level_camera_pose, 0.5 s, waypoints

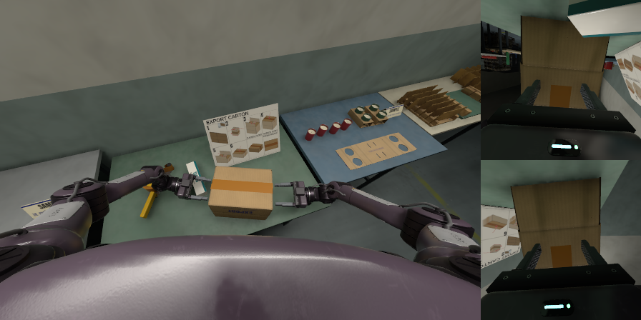R 173 716 266, -98 19 7, -7 0 -100, 80. L -158 715 290, 98 19 -8, 8 1 100, 81. Base. Camera 846, 0 84 54, 100 0 0
R543679316402519507493500400080 L461679323598519492508501600081 B500500500

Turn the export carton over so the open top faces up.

R538683317402519508492500400080 L466683322598520492508501600081
